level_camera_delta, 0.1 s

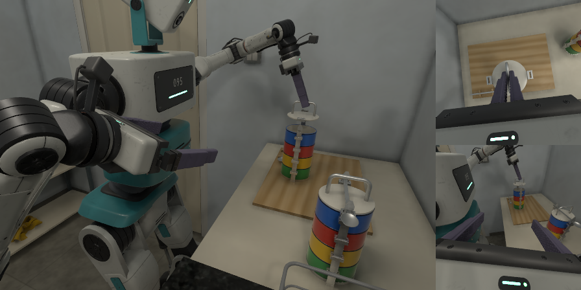R -67 177 445, 48 33 81, 81 18 -55, 128. L 313 206 889, 37 92 -16, -40 0 -92, 7. Base. Camera 507, 0 38 92, 100 -1 0

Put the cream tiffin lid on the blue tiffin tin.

R500500500500500500500 L500511500500500500493 B500500500
